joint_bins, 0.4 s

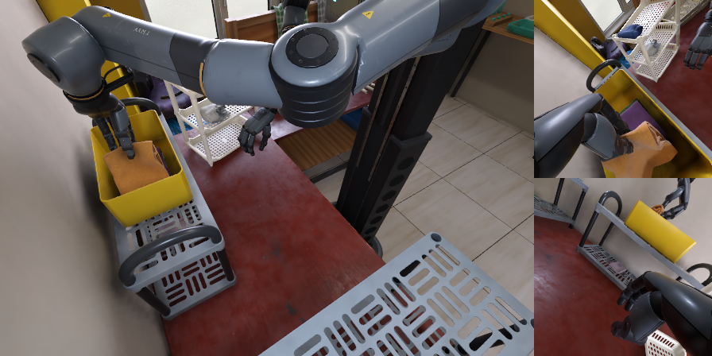R joints -4 55 -69 108 -50 -35 98, 334 -113 137, 18 12 -98, 92 34 21, 28, tips 17 24 123, 26 69 125, 6 69 124, -15 69 121. L joints 67 28 -56 69 78 -76 -35, 652 38 372, 0 30 -95, -14 95 29, 5, tips 15 -29 125, 24 -50 125, 6 -51 125, -13 -48 121. Torso joints 870. Base. Camera 500 534 743, -19 -63 -75, -94 33 -3

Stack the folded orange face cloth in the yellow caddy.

128 127 128 127 127 129 129 76 128 128 128 128 128 128 128 128 128 128 128 128 131 126 122 124 131 132 128 0 128 128 128 128 128 128 128 128 128 128 128 128 129 128 128 128
